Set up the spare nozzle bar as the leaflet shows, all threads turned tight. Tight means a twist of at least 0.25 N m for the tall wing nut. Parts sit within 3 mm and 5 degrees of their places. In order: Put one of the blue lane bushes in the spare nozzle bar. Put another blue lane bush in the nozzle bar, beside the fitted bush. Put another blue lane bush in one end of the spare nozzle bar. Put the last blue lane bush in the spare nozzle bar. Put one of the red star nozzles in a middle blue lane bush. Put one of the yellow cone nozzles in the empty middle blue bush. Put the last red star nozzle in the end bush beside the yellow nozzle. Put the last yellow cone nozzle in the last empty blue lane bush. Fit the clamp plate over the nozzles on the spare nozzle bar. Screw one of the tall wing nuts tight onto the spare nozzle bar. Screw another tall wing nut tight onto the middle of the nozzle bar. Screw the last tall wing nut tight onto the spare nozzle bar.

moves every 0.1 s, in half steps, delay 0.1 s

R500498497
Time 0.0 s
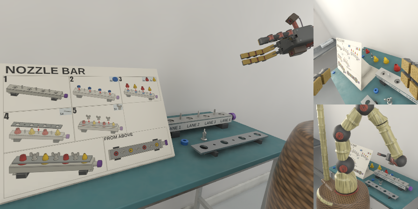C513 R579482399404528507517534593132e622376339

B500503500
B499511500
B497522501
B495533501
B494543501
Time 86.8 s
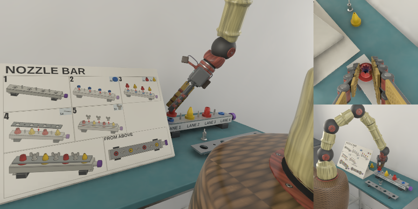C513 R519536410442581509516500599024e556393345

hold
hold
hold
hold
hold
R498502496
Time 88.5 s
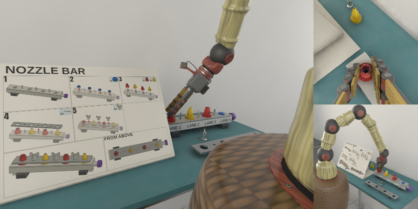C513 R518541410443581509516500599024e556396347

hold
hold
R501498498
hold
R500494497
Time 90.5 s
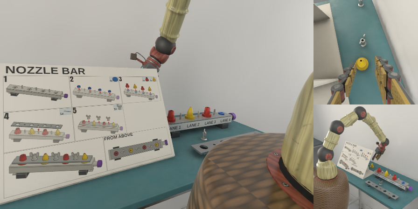C513 R470537415446583485475501597039e529403356

R484538482502500501500
R499524494
hold
R503496500
hold
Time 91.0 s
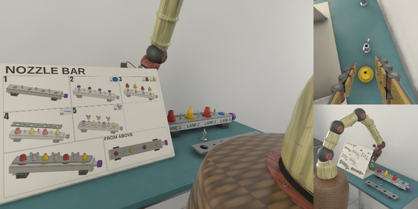C513 R463545411446583486475500597039e525407356

hold
hold
hold
R506496499
R506496499
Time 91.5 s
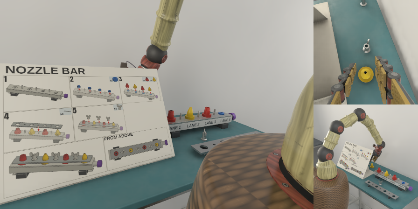C513 R464545411446583486475500597039e525407356

hold
hold
R502518497
R504540495
R504554495
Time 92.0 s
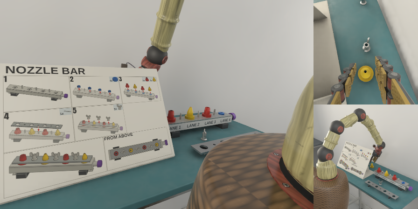C513 R464547410446583486475500597039e525408357

R503548500
R504530498
hold
hold
hold
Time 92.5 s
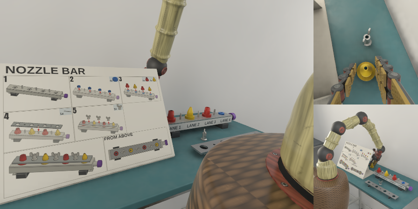C513 R464556410446583486475500597039e523414361

R503496500500500500478
hold
hold
R501496498
hold
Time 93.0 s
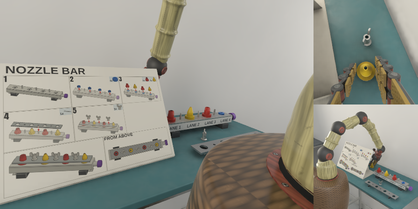C513 R464556411446583486475500597038e523414361

hold
hold
hold
hold
hold
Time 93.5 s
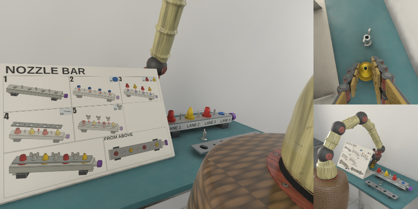C513 R464556410446583486475500597024e523414361

R503492500500500500490
R506472499
R512448502
R540436514500506500500
R570440525500512500500
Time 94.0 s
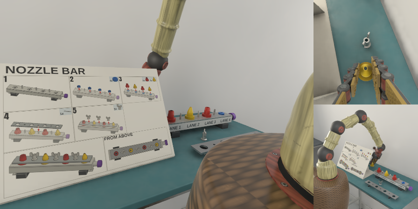C513 R465549411446583487475500597024e525411359

R589448535499516502500
R598458537500516500500
R601466537500516500500
R601468534500518500500
R600470531498520499500
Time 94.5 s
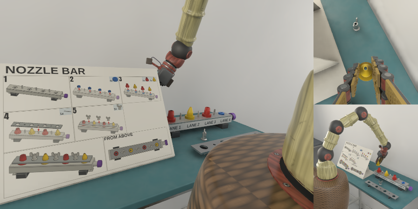C513 R492538421444583496492500600024e542401356

R602470530500520497500
R602474530501520498500
R603474531500520500500
R603476531500518500500
R603476531498518499500
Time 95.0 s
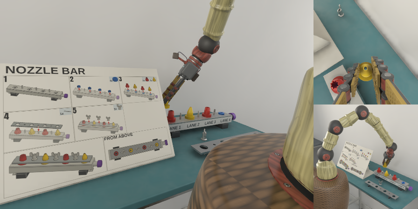C513 R516532429444583505508500600024e553398354

R603476528500520497500
R604478526501520498500
R603480525501520498500
R603484525500520500500
R604488524500520500500
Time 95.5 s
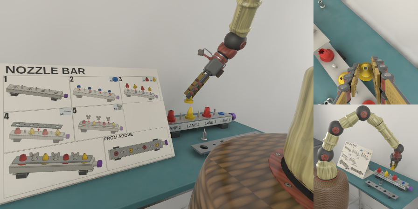C513 R544527436446583514526500597024e566396352

R606494520501520498500
R606500518501520498500
R605508512500522497500
R601520508500522497500
R592530506501522498500
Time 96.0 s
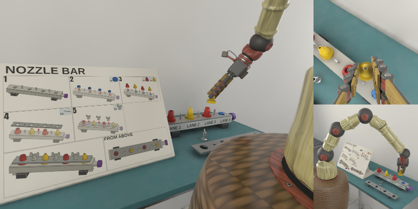C513 R572528441450583524543500590024e579399352

R563540501500520500500
R532542498500516500500
R510524497501510498500
R500506497
hold
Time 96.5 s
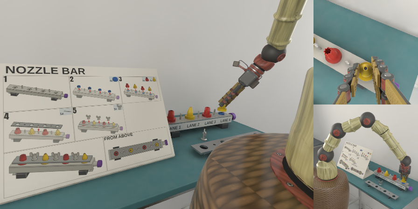C513 R584536443453583531555500584024e586404354

hold
hold
hold
R497496498
R495496496
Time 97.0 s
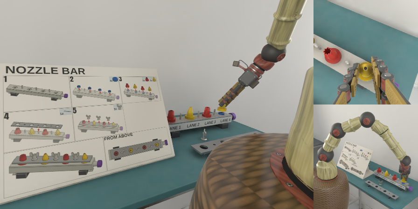C513 R584536442453583531555500584024e586404354

R495496496
hold
hold
hold
R501502496
R501508493
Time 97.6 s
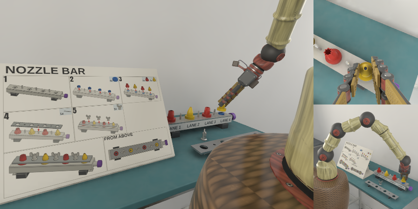C513 R584537442453583531555500584024e586404354

R501512493
R498510496
R498510499
R498508499
R500508497
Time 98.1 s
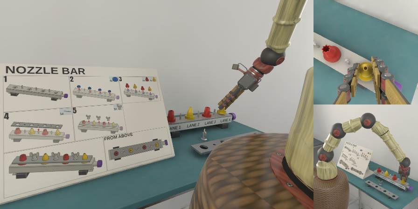C513 R584540442453583530555500584024e587406355

R500506497
hold
hold
R498502496498500499520
hold
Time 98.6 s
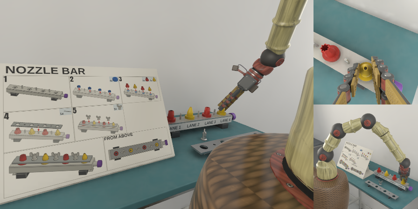C513 R584541442453583531555500584024e587407355

hold
hold
hold
hold
hold
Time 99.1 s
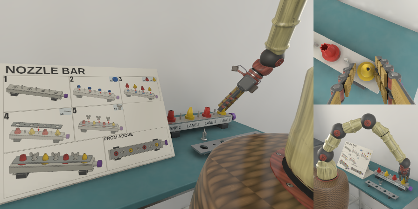C513 R584542442454583530555500584043e587407355

R500498497
R500482497
R500456497
R496434489500494497500
R490426467496484489500
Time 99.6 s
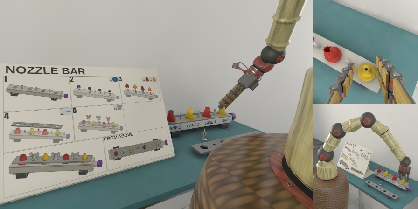C513 R584537442454583530555500584044e586405354

R485442448492476484500
R483466441491470483500
R484492434491466483500
R485502435491464483500
R488508434494462482500
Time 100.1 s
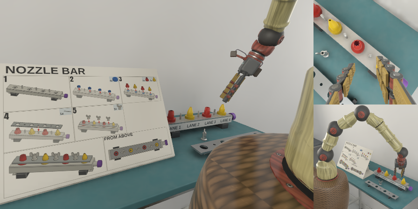C513 R580528428461591515533499594044e580394346

R489510433495462483500
R489512433496464482500
R489512433496464482500
R491514434498464480500
R491516434499464482500
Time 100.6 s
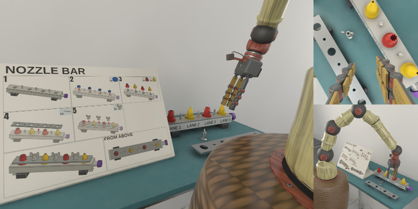C513 R578531411474596501501500600044e574390342

R491516434502464481500
R491516434502466481500
R493522438505466481500
R494530444505466481500
R495536458505470484500
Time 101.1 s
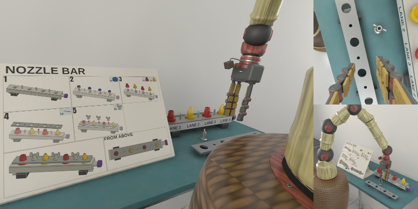C513 R576537395491600498470499595044e568386335

R496538476504478488500
R497530490503486490500
hold
R500498497501498498500
hold
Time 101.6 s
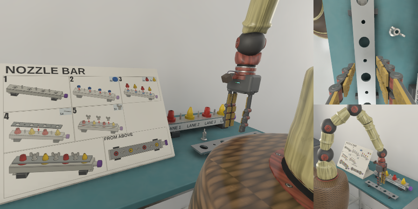C513 R576545391500600500456500590044e565387336

hold
hold
R500508500500500500526
R501518498
R502524497
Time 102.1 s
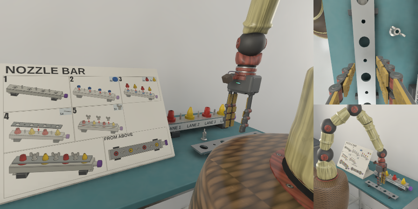C513 R576546391500600500456500590044e565387337

R501524496
R501524496
R500524497
R500524497
R498526499
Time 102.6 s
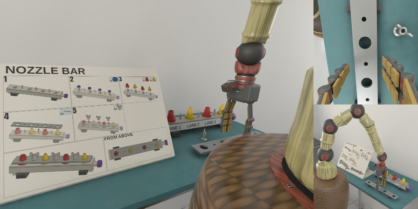C513 R576553391500600500456500590070e566392341

R498524499
R500522497
R500512497
hold
hold
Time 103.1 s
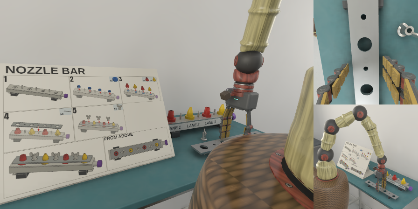C513 R576559391500600500456500590070e567396346

hold
R500496497500500500470
hold
hold
hold
hold
